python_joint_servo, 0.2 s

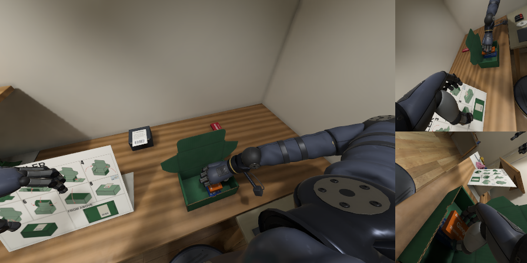R joints 56 83 -98 131 59 -21 -32, 344 -230 76, 32 -2 -95, 15 99 3, 51, tips 15 14 124, 21 80 125, 5 80 125, -13 74 122, -27 76 109. L joints 97 83 -81 134 108 -61 -8, 374 215 336, 2 -5 -100, -50 86 -5, 72, tips 15 -3 124, 21 -90 126, 4 -91 125, -13 -91 122, -28 -93 108. Torso joints 731. Base. Head -28 45. Camera 122 -38 665, 62 -33 -71, -47 -88 0
right.servo_j([0.978, 1.441, -1.719, 2.289, 1.033, -0.360, -0.566])
right.gripper.move(0.051)
right.move_thumb(0.015, 0.014, 0.124)
right.move_index(0.021, 0.080, 0.125)
right.move_middle(0.005, 0.080, 0.125)
right.move_ring(-0.013, 0.074, 0.122)
right.move_little(-0.027, 0.076, 0.109)
left.servo_j([1.697, 1.445, -1.411, 2.341, 1.879, -1.073, -0.143])
left.gripper.move(0.072)
left.move_thumb(0.015, -0.003, 0.124)
left.move_index(0.021, -0.090, 0.126)
left.move_middle(0.004, -0.091, 0.125)
left.move_ring(-0.013, -0.091, 0.122)
left.move_little(-0.028, -0.093, 0.108)
torso.move(0.731)
base.move(0.000, 0.000, 0.000)
head.move(-0.488, 0.787)

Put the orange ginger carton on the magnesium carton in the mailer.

right.servo_j([0.938, 1.396, -1.782, 2.238, 0.742, -0.281, -0.363])
right.gripper.move(0.036)
right.move_thumb(0.014, 0.026, 0.123)
right.move_index(0.020, 0.074, 0.125)
right.move_middle(0.005, 0.076, 0.125)
left.servo_j([1.697, 1.447, -1.411, 2.341, 1.880, -1.073, -0.145])
left.gripper.move(0.073)
left.move_thumb(0.015, -0.003, 0.125)
